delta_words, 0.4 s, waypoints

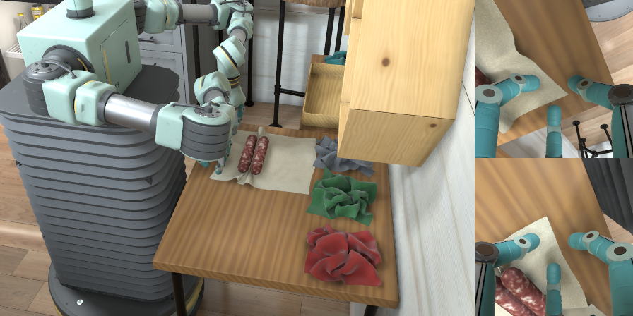R -60 819 1020, 0 100 -1, -32 1 95, 38, tips 0 -27 146, 24 14 146, -23 13 147. L -22 818 1206, 1 100 0, -98 1 21, 38, tips 0 27 147, 23 -13 147, -23 -13 147. Base. Camera 846, 0 62 79, 100 0 0

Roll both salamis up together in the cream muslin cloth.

R right 3 down 14 away 4 cw 1 open 1t500500500i500500500m499500500 L down 14 near 10 tipaway 0 open 1t500500500i500500500m500499501 B500500500
